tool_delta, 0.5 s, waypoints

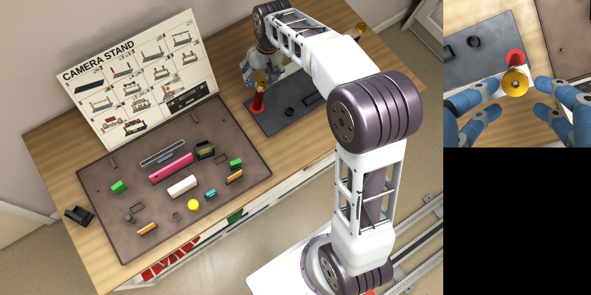R 116 917 555, -1 100 0, -97 -1 -23, 40, tips 18 -28 147, 18 28 147, -18 27 147, -18 -27 147. Camera 1097, 0 94 34, 100 0 0

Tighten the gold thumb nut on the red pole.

R510515500500500372500t500500499i500500500m500500500r500500500
